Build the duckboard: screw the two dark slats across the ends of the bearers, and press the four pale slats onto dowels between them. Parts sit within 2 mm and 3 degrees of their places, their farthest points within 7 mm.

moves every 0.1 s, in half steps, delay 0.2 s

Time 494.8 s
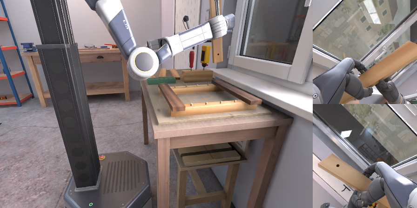C522 R577483468485500599597483515043t515517624i523574626m506574625r490542556l478541551e493518384 L578493472516499401403517484044t515483624i524424626m507424625r490460565l479461559e469520522

Rt500515498i500493499m500493499r500501500 Lt501481496i499512498m499510497r500500497
Rt500505500i500497500m500498500 Lt501481496r500500497l500500498
Rt500499500i500501500m500501500r500499500 Ll500500498
Rt500498500i500502500m500502500r500499500 Lr500500497l500499498
Rt500497500i500504500m500503500
Rt501497500i500505500m500504500 Lt502480496m500509498r500499497l500499498
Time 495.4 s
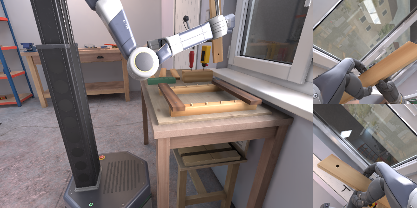C522 R577483468485500599597483515046t514514625i523576626m506576625r490542556l478541551e493518384 L578493472516499401403517484043t515483624i524425625m506425625r490460561l479460554e470520522

Rt501490500i500512500m500512500r500500503l500499504
Rt501492500r500499503l500499503
Rt500495500r500499507l501498505 Lr500499498l500499498
Rl500500503
R498500494l500500503 L497498503
